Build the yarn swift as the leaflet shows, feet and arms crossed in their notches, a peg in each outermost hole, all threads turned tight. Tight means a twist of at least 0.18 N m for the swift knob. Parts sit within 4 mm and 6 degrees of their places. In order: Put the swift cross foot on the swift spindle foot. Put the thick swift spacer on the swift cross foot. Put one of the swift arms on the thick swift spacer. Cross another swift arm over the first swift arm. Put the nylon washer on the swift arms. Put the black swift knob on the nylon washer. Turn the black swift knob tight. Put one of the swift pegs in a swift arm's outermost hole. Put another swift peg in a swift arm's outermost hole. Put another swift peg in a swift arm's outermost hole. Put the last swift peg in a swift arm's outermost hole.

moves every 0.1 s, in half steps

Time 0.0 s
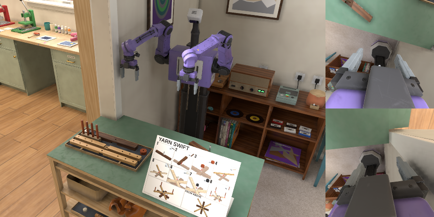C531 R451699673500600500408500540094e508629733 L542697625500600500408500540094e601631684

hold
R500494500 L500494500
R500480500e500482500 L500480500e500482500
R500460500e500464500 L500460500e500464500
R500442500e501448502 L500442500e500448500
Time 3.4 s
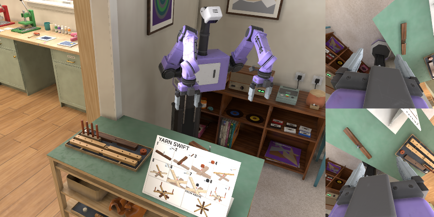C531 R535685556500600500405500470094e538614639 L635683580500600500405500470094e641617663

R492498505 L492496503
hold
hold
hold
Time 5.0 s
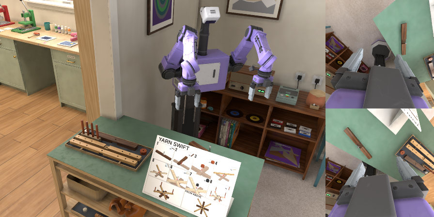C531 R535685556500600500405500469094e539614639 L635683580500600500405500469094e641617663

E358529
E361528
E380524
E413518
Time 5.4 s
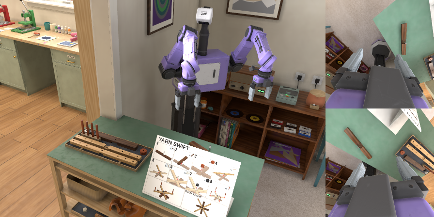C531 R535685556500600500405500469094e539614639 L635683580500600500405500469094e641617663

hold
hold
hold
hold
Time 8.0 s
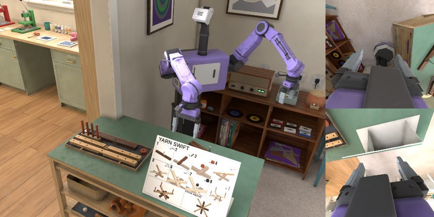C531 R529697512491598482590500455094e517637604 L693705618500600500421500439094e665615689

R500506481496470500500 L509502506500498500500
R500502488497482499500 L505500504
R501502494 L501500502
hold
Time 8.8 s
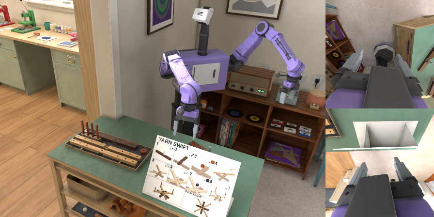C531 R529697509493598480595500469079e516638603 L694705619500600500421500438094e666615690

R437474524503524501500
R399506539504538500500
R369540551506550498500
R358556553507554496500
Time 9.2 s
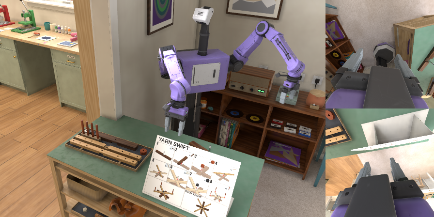C531 R513697515490598483586500450058e510633606 L695705619500600500421500438094e666615690

R355562555507556496500
R357564556507556496500
R361564561506556494500e451490520
R367566566504558495500e454492520
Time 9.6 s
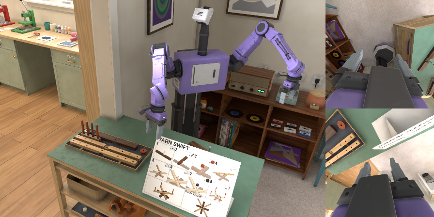C531 R490708524489599490567500425058e500630610 L694705619500600500421500438094e666615690

R373568576504558495500e455490522
R379570585504558495500e454490525
R388572595506558494500
R398574603505558492500
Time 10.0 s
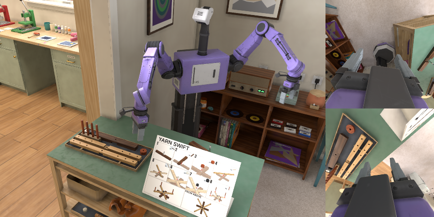C531 R471719537490599496539500408058e493629614 L694705619500600500421500438094e666615690

R407576611503558493500
R417576619501556494500
R428576625501556494500
R436574631501554494500
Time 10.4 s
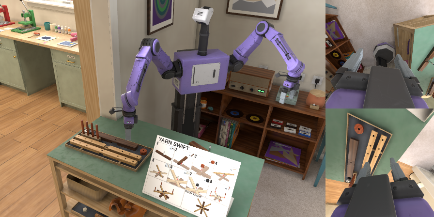C531 R457731556493600499508499400058e486627619 L694705619500600500421500438094e666615690

R443576634503554493500
R446576634500554493500
R449576635500554493500
R451576631498552494500
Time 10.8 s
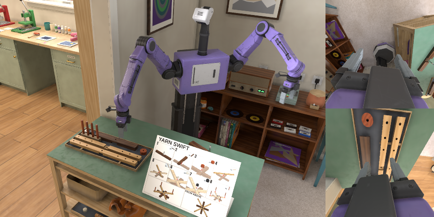C531 R449742575497600500482499402058e480626624 L694705619500600500421500438094e666615690

R455576619500546496500
R464576599500538496500
R475574566501526497500
R486570537
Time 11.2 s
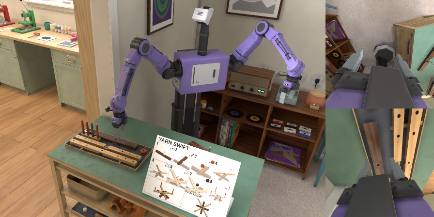C531 R442756593500600500458500409058e472629627 L694705619500600500421500438094e666615690

R492556517500506500500
R497540507
R499524503
hold
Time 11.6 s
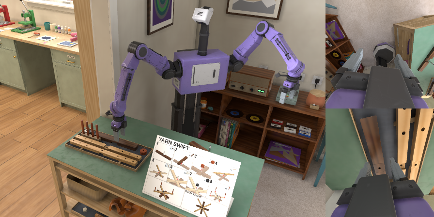C531 R442763594500600500457500410058e469634625 L694705619500600500421500438094e666615690

hold
hold
hold
R502512503
R505522508500502500500
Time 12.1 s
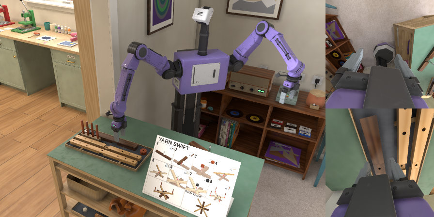C531 R442764594500600500457500410058e468635625 L694705619500600500421500438094e666615690

R506536510
R505540508
R503540505
R502534503
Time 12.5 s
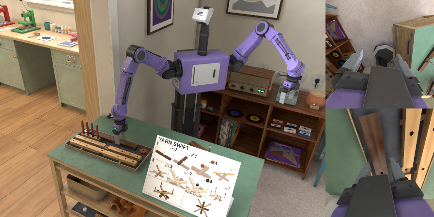C531 R443770596500600500456500410058e467639623 L694705619500600500421500438094e666615690

R501524502
R500516500
R500510500
hold
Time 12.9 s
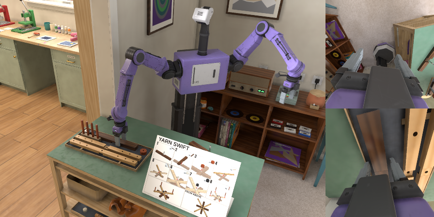C531 R443773596500600500456500410058e465641622 L694705619500600500421500438094e666615690

hold
hold
hold
R500498500501500502470
hold
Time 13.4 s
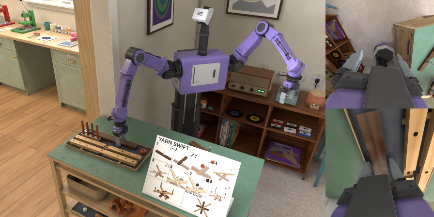C531 R443773596500600500456500410039e465642622 L694705619500600500421500438094e666615690

hold
hold
hold
Re492500510
Re483502518
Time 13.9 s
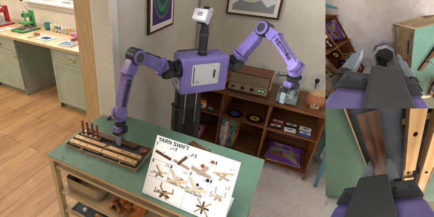C531 R443773596500600500456500410039e465641622 L694705619500600500421500438094e666615690

Re475504528
R501500502500502500500e473504532
R501486502e481494533
R504462500
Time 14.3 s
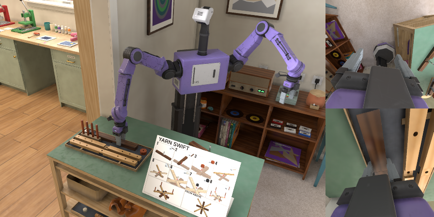C531 R443773596500600500456500410039e461642627 L694705619500600500421500438094e666615690

R528436492500512500500
R567422483500530500500
R610424472500548500500
R642440466500562500500
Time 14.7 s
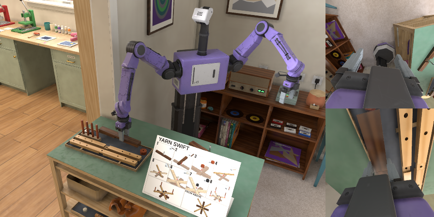C531 R451762594500600499444499417039e469632628 L694705619500600500421500438094e666615690

R656456462502568499500
R663466462502570499500
R663470462501570497500
R663470462499572498500
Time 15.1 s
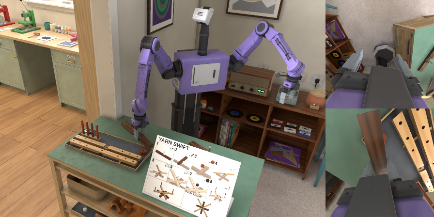C531 R476755587499600500417499444039e489624621 L694705619500600500421500438094e666615690

R664472464499572498500
R666472463502572499500
R665476461502572499500
R667478460502572499500
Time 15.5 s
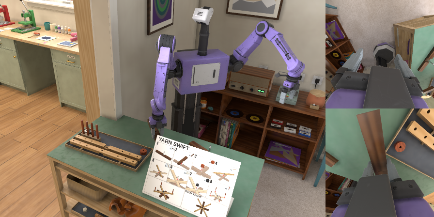C531 R502751581499600500402499481039e512621618 L694705619500600500421500438094e666615690

R667480460499572498500
R667482460499572498500
R667482460501572497500
R669486461501574497500e611528522
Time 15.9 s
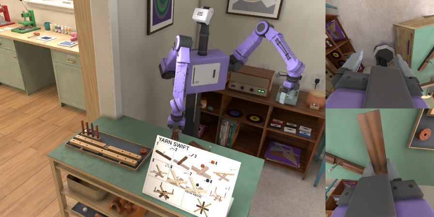C531 R528748575499600500402499522039e534623621 L694705619500600500421500438094e666615690

R669486461501574497500e583528515
R669488461501574497500e560528504
R658494461499568498500e540532491
R643506463499562498500e529538479
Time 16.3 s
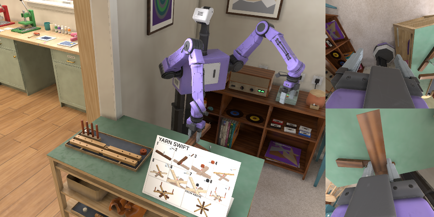C531 R551746570499600500417499555039e546627623 L695705619500600500421500438094e666615690

R610524472499548498500e517542468
R572542483501530497500e506542461
R537550491501516497500e497536462
R514546496e491528468
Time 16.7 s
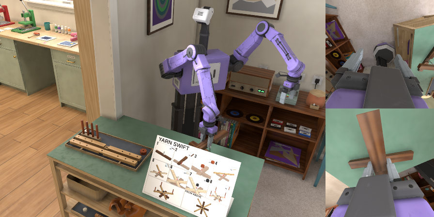C531 R568751565499600500434499575039e549634618 L695705619500600500421500438094e666615690

R504532500e489518476
R502518499499500498500e486510483
Re488504489
hold
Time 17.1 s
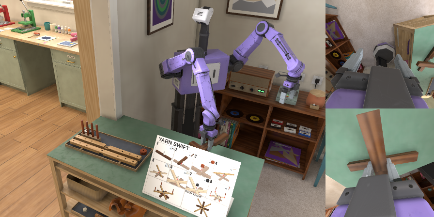C531 R569756565500600500435500576039e547637615 L694705619500600500421500438094e666615690

hold
hold
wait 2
R501500502
R501502502
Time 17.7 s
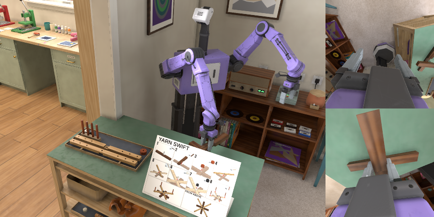C531 R569756565500600500435500576039e547637614 L694705619500600500421500438094e666615690

R501504502
R498506501
R498506501
R501506502
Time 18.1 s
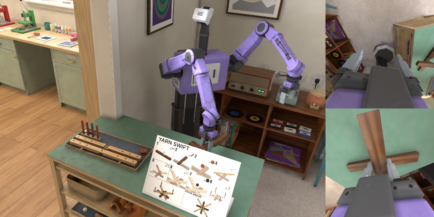C531 R569757565500600500435500576039e547637614 L694705619500600500421500438094e666615690

R501506502
R501504497
R498502497
R496500500
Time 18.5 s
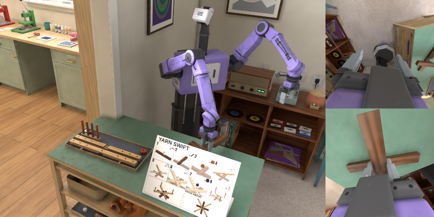C531 R569758565500600500435500576039e547638613 L695705619500600500421500438094e666615690

R496502505
R499506503
R503510501
R503512501
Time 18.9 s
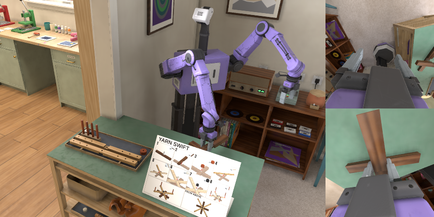C531 R569759565500600500435500576039e547638613 L694705619500600500421500438094e666615690

R502514499
R500512500
R503512501
R503510501
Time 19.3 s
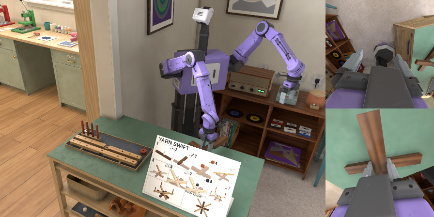C531 R569761565500600500435500576039e548640612 L694705619500600500421500438094e666615690

R498508501
R493504500
R497502502
R502502503
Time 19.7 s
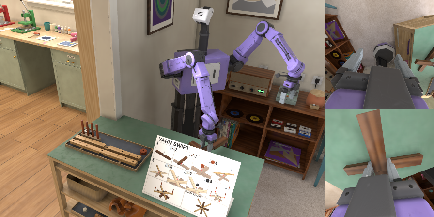C531 R569762565500600500435500576039e548641612 L695705619500600500421500438094e666615690

hold
R503500498
R500500493
R498504494
